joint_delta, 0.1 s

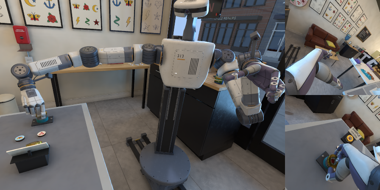R joints 67 80 -85 31 140 -85 -104, 387 -724 32, 0 0 -100, 67 74 0, 27, tips 16 18 107, 16 76 107, 6 44 74, -10 40 66, -21 39 59. L joints 42 17 -21 132 17 -84 100, 560 68 327, 52 -80 -29, -84 -53 -4, 96, tips 15 12 123, 21 -106 124, 4 -106 125, -13 -107 122, -28 -104 102. Torso joints 678. Base. Camera 969 -234 449, -91 -1 -41, -4 100 7

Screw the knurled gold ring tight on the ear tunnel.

R480550502591521582580484t500507499i501493498m500500497r500500497l501500497 L500500500502500499500500 B500500500
